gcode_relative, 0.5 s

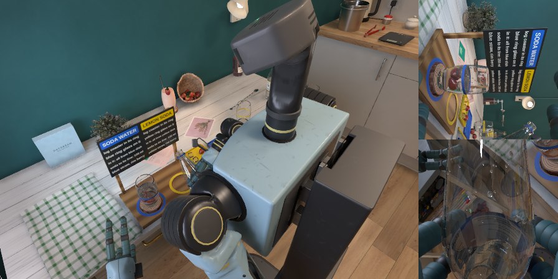R 286 43 172, 7 80 -59, 65 -49 -59, 37, tips 18 -26 129, 19 27 130, -19 32 131, -19 -30 131. L 311 308 166, 86 -51 -7, 3 -8 100, 112, tips 19 66 131, 19 -66 131, -19 -66 131, -19 66 131. Base. Camera -126 384 823, 53 -54 -65, -73 -68 -4

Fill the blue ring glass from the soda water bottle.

T1 G91 G1 X68.1 Y-121.0 Z-3.4 A-7.8 B-4.1 C-12.5 S22.4
T2 G91 G1 X0.4 Y0.1 Z-0.2
